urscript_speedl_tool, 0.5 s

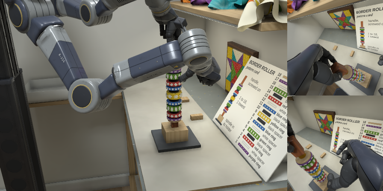R 138 274 855, -33 70 63, 89 0 46, 38, tips 15 10 114, 15 83 115, 6 43 74, -10 40 66, -22 39 59. L 87 195 943, 0 100 0, -46 0 -89, 13, tips 15 -27 125, 15 -66 126, 6 -44 74, -10 -40 66, -21 -40 59. Base. Camera 544, -2 35 94, 100 5 0

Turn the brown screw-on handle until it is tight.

speedl(in_tool([0.000, 0.000, 0.000, 0.00, 0.00, 0.00]), a=5) # right
rq_move(155) # right
set_thumb([0.000, 0.000, 0.000]) # right
set_index([0.000, 0.000, 0.000]) # right
set_middle([0.000, 0.000, 0.000]) # right
set_ring([0.000, 0.000, 0.000]) # right
set_little([0.000, 0.000, 0.000]) # right
speedl(in_tool([0.001, 0.001, 0.000, -0.02, 0.00, 0.17]), a=5) # left
rq_move(255) # left
set_thumb([0.005, -0.044, -0.015]) # left
set_index([0.007, 0.042, -0.016]) # left
set_middle([0.000, 0.000, -0.011]) # left
set_ring([0.000, 0.000, -0.011]) # left
set_little([0.001, 0.000, -0.006]) # left
set_base([0.000, 0.000, 0.000])
